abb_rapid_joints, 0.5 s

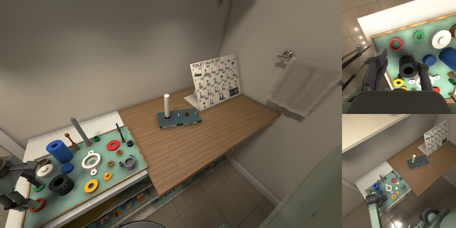R joints -92 96 78 113 79 98 81, 592 251 882, 0 -1 -100, 97 -24 1, 57. Torso joints 603. Base. Camera 228 -44 1342, 65 -40 -64, -52 -85 0
MoveAbsJ [-91.8,96.3,78.1,112.9,79.0,98.0,81.1], vmax, fine, tool0;
g_MoveTo 56.8;
Set_torso [603.3];
Set_base [0.0,0.0,0.0];

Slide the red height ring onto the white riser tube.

MoveAbsJ [-93.3,94.9,80.3,112.1,81.4,97.2,83.5], vmax, fine, tool0;
